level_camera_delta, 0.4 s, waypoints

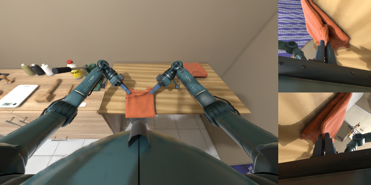R 77 433 384, -71 58 -40, -1 -57 -82, 5. L -64 426 381, 70 58 -40, 0 57 82, 4. Base. Head 0 49. Camera 1278, 0 75 66, 100 0 0

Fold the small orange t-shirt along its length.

R501507505500500500499 L500507504499500500496 B500500500
